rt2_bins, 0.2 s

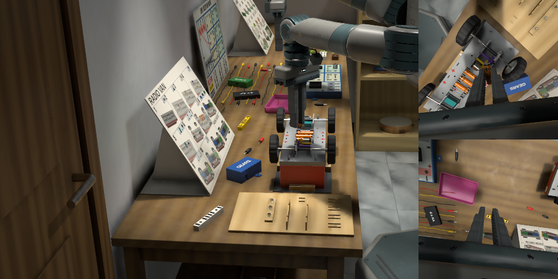R 488 -324 268, 0 0 -100, 35 94 0, 16. L 583 176 171, 0 0 -100, 89 46 1, 13. Base. Camera 1076 1739 760, -14 -92 -36, -98 18 -6

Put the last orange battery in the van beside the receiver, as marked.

0 128 128 128 128 128 128 223 111 94 127 128 128 179 255 128 128 128
